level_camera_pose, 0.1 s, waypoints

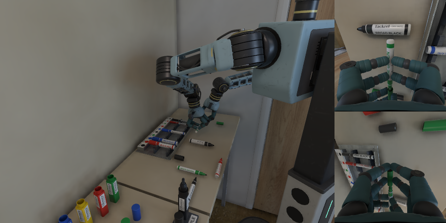R 199 506 1046, -31 94 14, 85 34 -40, 0, tips 19 -6 131, 19 7 130, -19 12 131, -19 -13 131. L 155 526 953, 20 98 -9, -88 22 42, 2, tips 19 9 107, 19 -9 107, -19 -9 107, -19 9 107. Base. Camera 576, -2 40 92, 100 4 0
R550627511469594514585534460000t500500500i500500500m500500500r500500500 L539631488520598491412522542002t500500500i500500500m500500500r500500500 B500500500

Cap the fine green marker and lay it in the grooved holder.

R548627508465593504585534460001t500501498i500498499m500494498r500506498 L541631492519598491412521542000t500484483i500523472m500524470r500477471
